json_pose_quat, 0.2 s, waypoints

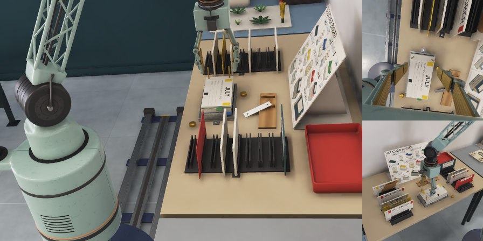R 427 -498 125, 1 -1 -100, 1 -100 1, 107. Camera -1106 -678 942, 81 19 -56, 13 -98 -13
{"arm": {"position": [0.427, -0.498, 0.125], "rotation": [0.004, 1.000, 0.005, 0.004], "gripper": 0.107}}

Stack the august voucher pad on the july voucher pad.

{"arm": {"position": [0.447, -0.505, 0.155], "rotation": [0.001, 1.000, 0.001, 0.001], "gripper": 0.067}}
